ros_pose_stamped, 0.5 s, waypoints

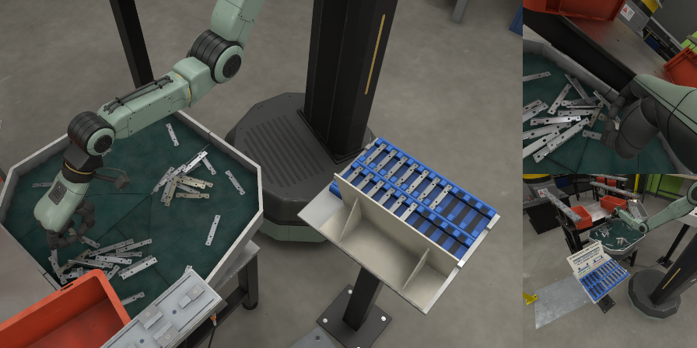R 756 273 43, 3 2 -100, 94 33 4, 0, tips 22 43 129, 25 65 129, 8 54 75, -14 52 68. Base. Camera 620 923 1010, -26 -52 -81, -89 45 -1
pose: {position: {x: 0.7561, y: 0.2729, z: 0.0435}, orientation: {x: 0.580, y: 0.814, z: 0.016, w: 0.009}}
gripper: {position: 0.0000}
thumb: {thumb_x: 0.0223, thumb_y: 0.0430, thumb_z: 0.1293}
index: {index_x: 0.0250, index_y: 0.0651, index_z: 0.1291}
middle: {middle_x: 0.0083, middle_y: 0.0542, middle_z: 0.0754}
ring: {ring_x: -0.0138, ring_y: 0.0520, ring_z: 0.0676}
base: {forward: 0.0000, left: 0.0000, turn_left: 0.000}

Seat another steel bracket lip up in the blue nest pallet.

pose: {position: {x: 0.6894, y: 0.2627, z: 0.0244}, orientation: {x: 0.580, y: 0.814, z: 0.016, w: 0.009}}
thumb: {thumb_x: 0.0229, thumb_y: 0.0493, thumb_z: 0.1256}
index: {index_x: 0.0252, index_y: 0.0625, index_z: 0.1282}
middle: {middle_x: 0.0084, middle_y: 0.0538, middle_z: 0.0756}
ring: {ring_x: -0.0137, ring_y: 0.0521, ring_z: 0.0676}
base: {forward: 0.0001, left: -0.0001, turn_left: -0.001}
